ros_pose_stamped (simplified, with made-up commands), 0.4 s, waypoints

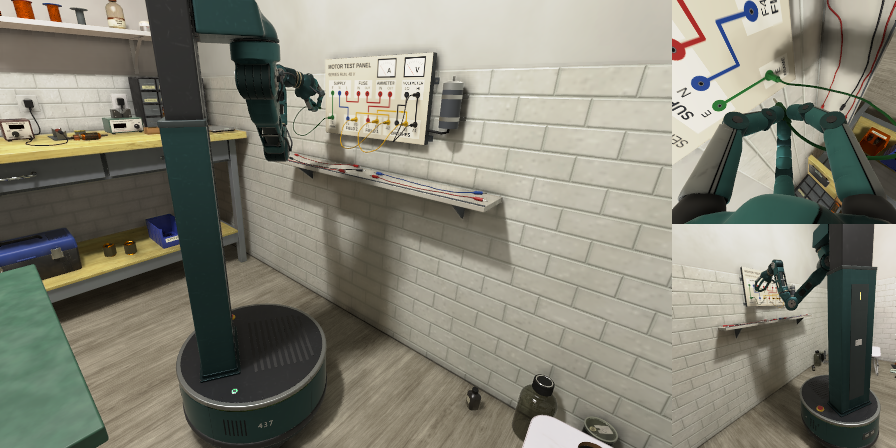R 364 423 1062, 53 58 -62, -84 25 -48, 6, tips 0 -9 152, 11 6 152, -11 6 152. Base. Camera -40 -1054 1133, 30 88 -37, 95 -32 1
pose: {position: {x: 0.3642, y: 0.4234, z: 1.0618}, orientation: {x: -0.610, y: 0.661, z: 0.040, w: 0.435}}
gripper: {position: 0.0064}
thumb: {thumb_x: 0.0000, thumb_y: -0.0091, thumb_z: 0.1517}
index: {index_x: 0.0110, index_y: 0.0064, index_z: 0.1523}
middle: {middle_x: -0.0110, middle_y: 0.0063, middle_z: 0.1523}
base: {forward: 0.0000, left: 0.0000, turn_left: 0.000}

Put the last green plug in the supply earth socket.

pose: {position: {x: 0.3985, y: 0.4414, z: 1.1180}, orientation: {x: -0.731, y: 0.527, z: -0.103, w: 0.421}}
gripper: {position: 0.0000}
thumb: {thumb_x: 0.0000, thumb_y: -0.0052, thumb_z: 0.1496}
index: {index_x: -0.0049, index_y: 0.0024, index_z: 0.1441}
middle: {middle_x: 0.0044, middle_y: 0.0024, middle_z: 0.1445}
